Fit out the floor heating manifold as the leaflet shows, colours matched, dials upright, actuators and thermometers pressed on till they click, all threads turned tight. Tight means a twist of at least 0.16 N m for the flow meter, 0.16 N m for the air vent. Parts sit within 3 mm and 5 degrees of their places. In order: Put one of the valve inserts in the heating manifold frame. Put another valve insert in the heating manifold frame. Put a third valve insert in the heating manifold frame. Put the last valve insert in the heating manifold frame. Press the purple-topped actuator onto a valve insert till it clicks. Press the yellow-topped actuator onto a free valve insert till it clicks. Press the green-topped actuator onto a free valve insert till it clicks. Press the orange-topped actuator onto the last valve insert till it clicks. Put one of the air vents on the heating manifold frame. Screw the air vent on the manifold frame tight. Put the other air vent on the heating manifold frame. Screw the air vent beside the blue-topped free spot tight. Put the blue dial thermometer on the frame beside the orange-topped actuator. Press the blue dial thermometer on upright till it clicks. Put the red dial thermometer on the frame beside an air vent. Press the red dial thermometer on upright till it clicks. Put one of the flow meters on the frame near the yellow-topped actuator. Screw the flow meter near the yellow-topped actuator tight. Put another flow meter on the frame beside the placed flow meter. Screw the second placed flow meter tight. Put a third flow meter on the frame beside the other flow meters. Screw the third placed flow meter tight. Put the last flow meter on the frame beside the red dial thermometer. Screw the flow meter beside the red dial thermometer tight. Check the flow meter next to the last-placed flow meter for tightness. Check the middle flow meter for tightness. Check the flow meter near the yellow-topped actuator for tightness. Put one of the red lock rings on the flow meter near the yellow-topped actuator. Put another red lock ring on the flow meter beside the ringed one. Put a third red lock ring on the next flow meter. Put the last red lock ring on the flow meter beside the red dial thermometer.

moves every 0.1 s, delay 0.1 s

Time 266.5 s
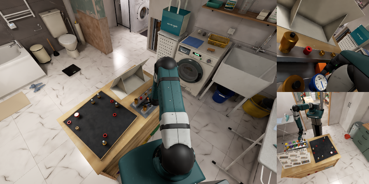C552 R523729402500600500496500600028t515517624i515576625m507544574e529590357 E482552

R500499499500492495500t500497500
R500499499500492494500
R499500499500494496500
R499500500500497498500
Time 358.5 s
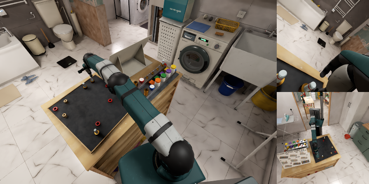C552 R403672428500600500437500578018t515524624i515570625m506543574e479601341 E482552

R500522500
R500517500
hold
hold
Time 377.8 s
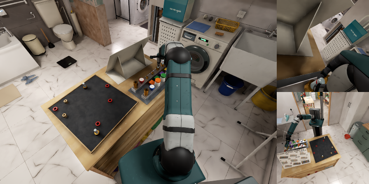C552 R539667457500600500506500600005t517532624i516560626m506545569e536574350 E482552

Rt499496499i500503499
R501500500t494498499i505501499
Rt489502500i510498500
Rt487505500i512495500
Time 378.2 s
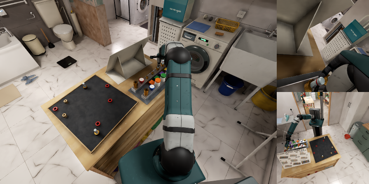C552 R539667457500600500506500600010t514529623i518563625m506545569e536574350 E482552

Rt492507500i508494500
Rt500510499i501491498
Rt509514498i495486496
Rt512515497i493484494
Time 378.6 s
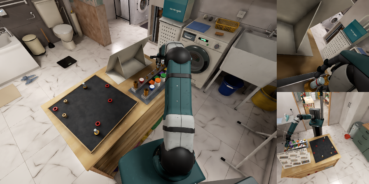C552 R539667457500600500506500600000t505537623i527555624m506545569e536574350 E482552

Rt513509498i494488496
hold
Rt512510497i494488495
Rt512512496i495487494
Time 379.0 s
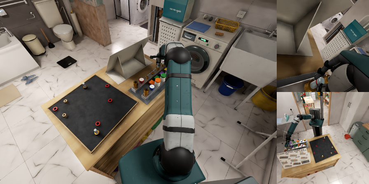C552 R539667457500600500506500600000t508536624i524555625m506545569e536574350 E482552

Rt512513495
Rt512515494i497486493
hold
Rt510516494i498484493
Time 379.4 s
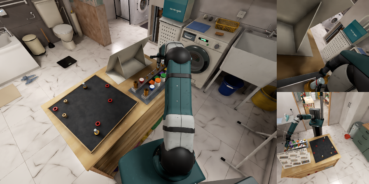C552 R539667457500600500506500600002t512534624i519558625m506545569e536574350 E482552

hold
Rt504498500i498501500
Rt503495500i499504500
Ri500504500
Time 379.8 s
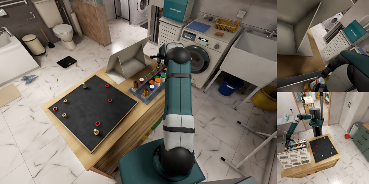C552 R539667457500600500506500600006t517532624i515560625m506545569e536574350 E482552

Rt497497499i504503499
Rt491500500i509500500
R500500500t487504500i512496500
Rt488506500i510494500
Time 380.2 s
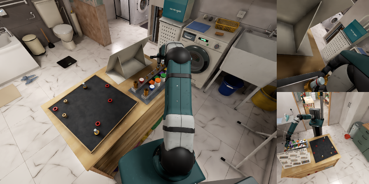C552 R539667457500600500506500600008t509530624i524562625m506545569e536574350 E482552

Rt496508499i503492499
Rt506512498i496488497
Rt512515497i493484495
Rt513510499i494488496
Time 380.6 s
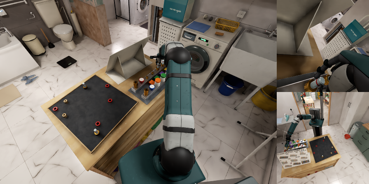C552 R539667457500600500506500600000t506538623i527554625m506545569e536574350 E482552

Rt512509498
Rt512510497i494489494
Rt512511496
Rt512513495i495487493
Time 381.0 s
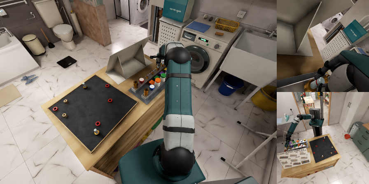C552 R539667457500600500506500600000t508536624i524555625m506545569e536574350 E482552

Rt512514494
Rt511515494
hold
Rt509517494
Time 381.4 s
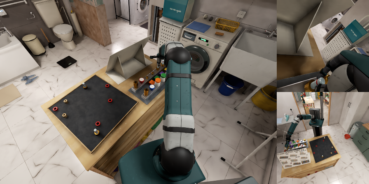C552 R539667457500600500506500600002t513534624i519558625m506545569e536574350 E482552

Rt504499500i497500500
Rt504496500i496503500
Rt504495500i497504500
Rt499496499i500503499
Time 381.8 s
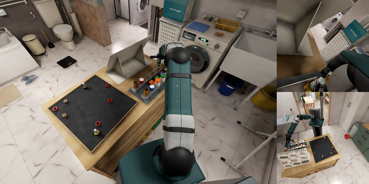C552 R539667457500600500506500600006t516531624i516561626m506545569e536574350 E482552

R501500500t493498500i506501500
Rt488502500i511498500
Rt488506500i512495500
Rt493508500i507493499
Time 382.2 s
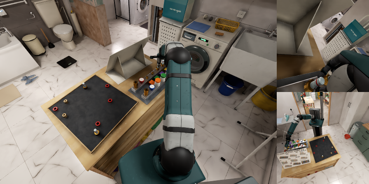C552 R539668457500600500506500600008t509530624i524562625m506545569e536574350 E482552

Rt502511499i499489498
Rt510514497i494485495
Rt512515496i493484494
Rt513509498i494489495
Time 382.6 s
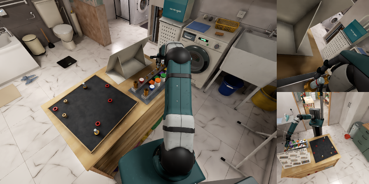C552 R539668457500600500506500600000t506538623i527554624m506545569e536574350 E482552

Ri494489495
Rt513510497
Rt513512496i495487494
Rt512513495
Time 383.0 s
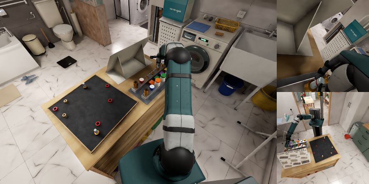C552 R539667457500600500506500600000t508536624i524555625m506545569e536574350 E482552

Rt512514494i495486493
Rt512515493
Rt511516493i498484493
R501500499
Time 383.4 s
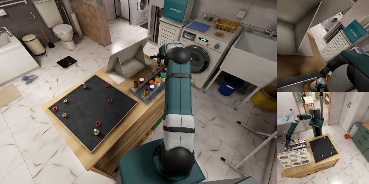C552 R539668457500600500506500600003t513533624i516558625m506545569e536574350 E482552

Rt503498500i500502500
Rt502495500i499505500
Rt500495500i500504500
Rt495497500i504502500
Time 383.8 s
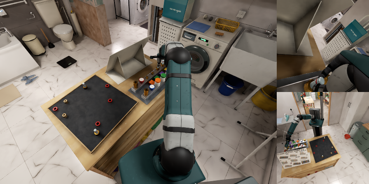C552 R539668457500600500506500600007t517531623i515562625m506545569e536574350 E482552

Rt490501500i510499500
Rt487505500i512496500
R500500500t491507500i509494500
Rt499509500i502491499
